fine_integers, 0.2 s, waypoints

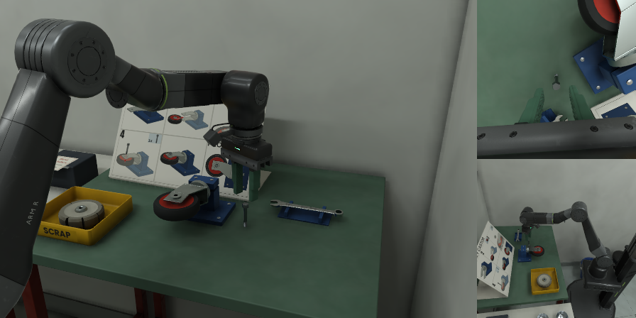R 662 -104 89, 0 0 -100, 26 97 0, 38. Base. Camera -78 -539 518, 79 48 -38, 52 -85 0
66210,-10401,8876,-4133,-31137,-29,3758,0,0,0

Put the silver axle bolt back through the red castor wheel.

66159,-10379,8205,-4147,-31137,-33,3758,1,8,0
